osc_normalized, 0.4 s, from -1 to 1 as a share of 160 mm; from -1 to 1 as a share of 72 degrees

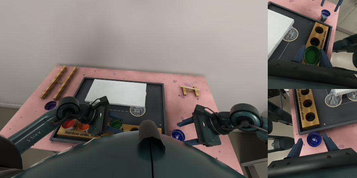R 288 -166 83, 0 56 -83, 100 -1 0, 65. L 296 89 84, 11 -70 -71, -99 -16 1, 44. Base. Head 6 50. Camera 106 8 554, 64 7 -77, 11 -99 0

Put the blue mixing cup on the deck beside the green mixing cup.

[0.007, 0.029, -0.056, 0.000, 0.000, 0.000, -0.13, 0.000, 0.000, 0.000, 0.000, 0.000, 0.000, 0.21, 0.000, 0.000, 0.000, 0.000, 0.000]
